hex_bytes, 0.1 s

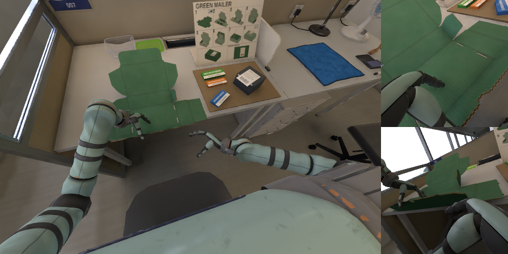R 43 526 182, -88 37 -30, -32 1 95, 81, tips 13 -10 103, 18 89 104, 4 90 106. L -175 518 246, 37 88 -30, 2 -33 -94, 81, tips 13 12 102, 18 -88 105, 4 -102 102. Base. Head -16 53. Camera 553, 4 89 45, 100 -5 0

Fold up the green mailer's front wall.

80080080080080080000080080080080080080080080080080080080080080080029F8008008008008008008018227F6800800800800800
